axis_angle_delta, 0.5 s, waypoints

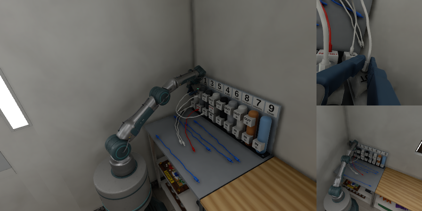R 738 276 201, -2 54 -84, 2 84 54, 12. Base. Camera -30 -898 867, 33 82 -48, 89 -43 -13

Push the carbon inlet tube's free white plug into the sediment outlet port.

position: 0.7 0.0 -0.1; rotation: 0.25 -0.95 -0.18 1.1; gripper: 0.6
base: 0.0 0.0 0.0
